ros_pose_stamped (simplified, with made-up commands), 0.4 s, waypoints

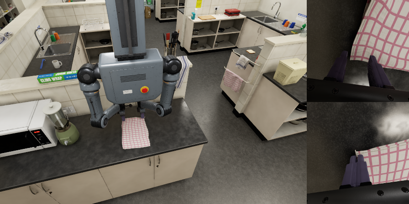R 270 -67 929, -10 0 -99, -99 -4 10, 3. L 281 117 941, -2 0 -100, -100 -1 2, 44. Base. Camera -816 34 2139, 72 -14 -68, -19 -98 0
right_pose: {position: {x: 0.2701, y: -0.0668, z: 0.9295}, orientation: {x: 0.720, y: -0.692, z: -0.037, w: 0.036}}
right_gripper: {position: 0.0027}
left_pose: {position: {x: 0.2811, y: 0.1168, z: 0.9414}, orientation: {x: 0.711, y: -0.703, z: -0.008, w: 0.008}}
left_gripper: {position: 0.0438}
base: {forward: 0.0000, left: 0.0000, turn_left: 0.000}

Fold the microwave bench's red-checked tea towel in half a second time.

right_pose: {position: {x: 0.2699, y: -0.0673, z: 0.9269}, orientation: {x: 0.720, y: -0.692, z: -0.034, w: 0.036}}
right_gripper: {position: 0.0000}
left_pose: {position: {x: 0.2891, y: 0.1148, z: 0.9152}, orientation: {x: 0.701, y: -0.713, z: -0.018, w: 0.017}}
left_gripper: {position: 0.0358}
